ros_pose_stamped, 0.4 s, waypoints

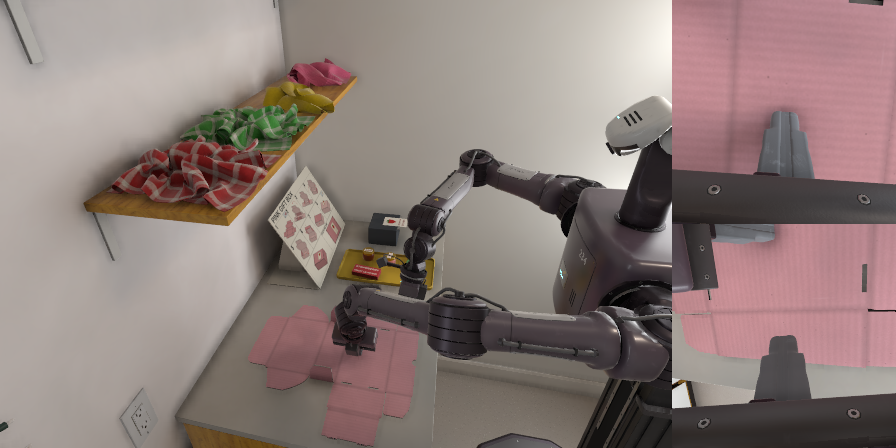R 488 -55 104, 17 35 -92, -1 -93 -36, 0. L 595 -4 19, -1 -34 -94, -100 2 0, 0. Base. Camera 433 752 911, 22 -82 -53, -97 -23 -5
right_pose: {position: {x: 0.4879, y: -0.0548, z: 0.1036}, orientation: {x: -0.980, y: 0.019, z: -0.083, w: 0.181}}
right_gripper: {position: 0.0000}
left_pose: {position: {x: 0.5950, y: -0.0043, z: 0.0191}, orientation: {x: 0.688, y: -0.704, z: 0.122, w: 0.125}}
left_gripper: {position: 0.0000}
base: {forward: 0.0000, left: 0.0000, turn_left: 0.000}

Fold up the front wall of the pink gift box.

right_pose: {position: {x: 0.4331, y: -0.0279, z: 0.0532}, orientation: {x: -0.996, y: -0.025, z: -0.003, w: 0.086}}
right_gripper: {position: 0.0002}
left_pose: {position: {x: 0.5972, y: -0.0059, z: 0.0340}, orientation: {x: 0.691, y: -0.702, z: 0.123, w: 0.121}}
left_gripper: {position: 0.0001}
base: {forward: 0.0005, left: -0.0001, turn_left: 0.000}
